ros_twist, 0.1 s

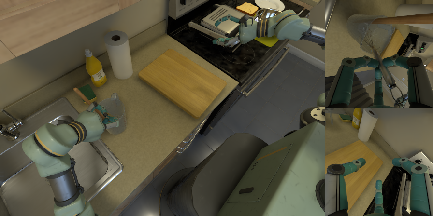R 501 -419 292, 82 30 -48, 37 -93 5, 70, tips 0 -43 146, 37 22 146, -37 22 146. L 548 146 200, 25 -67 -70, 84 -21 50, 12, tips 0 18 132, 9 -5 132, -12 -8 132. Camera 241 221 740, 32 -39 -86, -71 -70 5

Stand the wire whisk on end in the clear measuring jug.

right_twist: {linear: {x: 0.000, y: 0.000, z: 0.000}, angular: {x: 0.00, y: 0.00, z: 0.00}}
right_gripper: {position: 0.070}
right_thumb: {thumb_x: 0.000, thumb_y: 0.000, thumb_z: 0.000}
right_index: {index_x: 0.000, index_y: 0.000, index_z: 0.000}
right_middle: {middle_x: 0.000, middle_y: 0.000, middle_z: 0.000}
left_twist: {linear: {x: 0.003, y: -0.004, z: -0.010}, angular: {x: 0.00, y: 0.00, z: 0.00}}
left_gripper: {position: 0.000}
left_thumb: {thumb_x: 0.000, thumb_y: 0.000, thumb_z: 0.000}
left_index: {index_x: 0.000, index_y: 0.000, index_z: 0.000}
left_middle: {middle_x: 0.000, middle_y: 0.000, middle_z: 0.000}
